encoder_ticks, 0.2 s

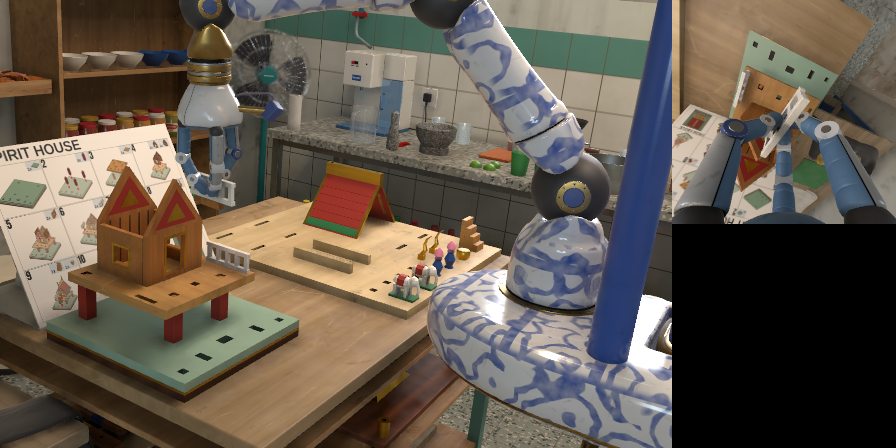R joints -21 35 25 72 -17 80 -38, 490 301 271, 0 -7 -100, 10 99 -7, 2, tips 0 -11 147, 7 4 147, -8 5 146. Torso joints 592. Base. Camera -197 1079 555, 49 -81 -30, -84 -54 8
1810,2442,2337,2862,1854,2955,1616,2,0,-11,147,7,4,147,-8,5,146,592,0,0,2048

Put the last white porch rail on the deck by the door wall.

1746,2561,2336,2703,1817,2998,1578,0,0,-2,142,-4,-3,140,2,-3,140,592,0,0,2048
